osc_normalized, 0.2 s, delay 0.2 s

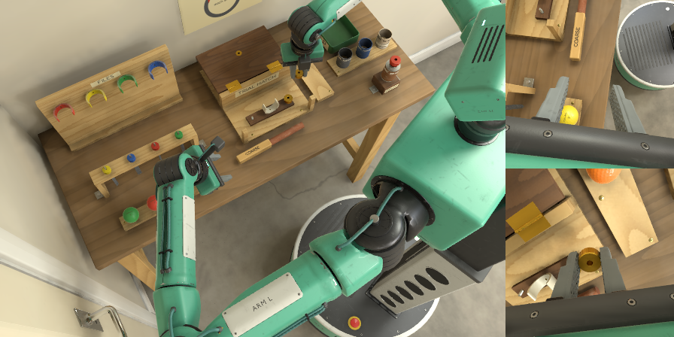R 513 -123 98, -1 -1 -100, -65 -76 1, 25. L 462 267 162, -5 -57 -82, -93 33 -18, 50. Base. Camera 101 572 1261, 25 -30 -92, -76 -65 0

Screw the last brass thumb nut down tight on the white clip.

[0.055, 0.272, 0.039, 0.000, 0.000, 0.000, 0.67, 0.000, 0.000, 0.000, 0.000, 0.000, 0.000, 0.09, 0.000, 0.000, 0.000]
